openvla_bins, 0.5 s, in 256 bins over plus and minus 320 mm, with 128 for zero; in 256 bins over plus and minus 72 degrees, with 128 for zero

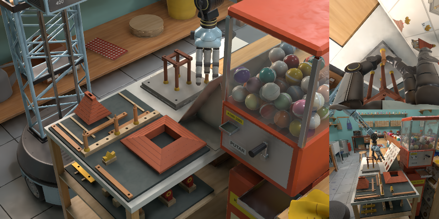R 162 -160 1977, 2 83 56, -7 56 -83, 8, tips 0 -18 175, 30 103 174, 0 13 177, -30 100 174. Camera 2041, -2 -79 -62

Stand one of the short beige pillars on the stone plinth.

128 130 130 128 128 128 0 128 123 130 128 127 129 128 136 132 128 128 128
